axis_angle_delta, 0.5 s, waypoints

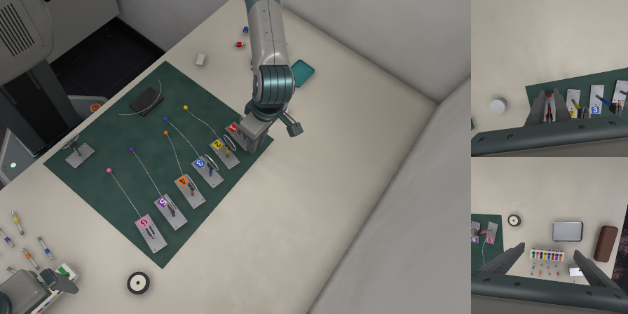R 670 -272 150, 0 0 -100, 0 -100 0, 128. L 677 315 38, 0 -1 -100, 6 -100 1, 21. Camera 880 -82 869, -23 36 -90, 72 69 9

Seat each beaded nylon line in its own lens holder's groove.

right position: 0.0 0.0 0.0; rotation: 0.19 -0.97 -0.12 0.1
left position: 0.0 0.0 2.9
